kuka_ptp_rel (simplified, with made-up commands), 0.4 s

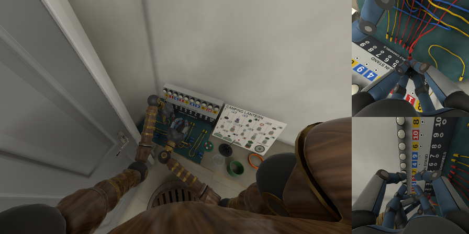R joints -20 -13 -20 104 -94 -76 -47, 560 -152 215, 80 -59 0, 42 57 -71, 36, tips 0 -28 179, 27 0 179, 0 28 179, -28 0 179. L joints -26 20 6 92 18 -93 -30, 687 -91 151, 18 -43 -89, -55 71 -45, 0, tips 0 10 182, 9 -1 184, -1 -8 183, -9 1 183. Torso joints 512. Base. Head -10 54. Camera 106 -14 946, 57 -11 -81, -18 -98 0

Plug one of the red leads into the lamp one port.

R: PTP_REL {A1 -0.89, A2 5.08, A3 -3.28, A4 -5.47, A5 0.85, A6 -5.29, A7 1.21}
R: GRIP(36.0)
L: PTP_REL {A1 3.52, A2 2.50, A3 2.24, A4 -4.62, A5 13.04, A6 -3.89, A7 -12.28}
